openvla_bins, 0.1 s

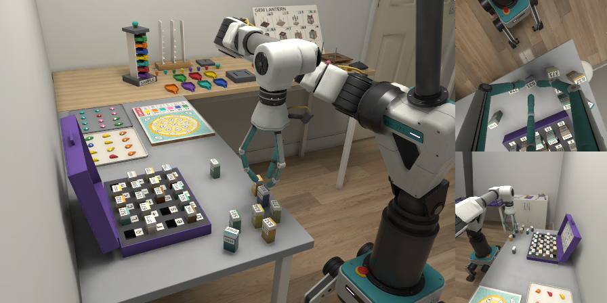R 91 66 928, -3 87 50, -57 40 -72, 30, tips 0 -21 200, 18 10 199, -18 10 200. Base. Camera 594, 3 -87 -49

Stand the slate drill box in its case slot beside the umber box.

128 128 128 128 128 128 43 128 128 128 128 128 128 128 128 128 128 128 128
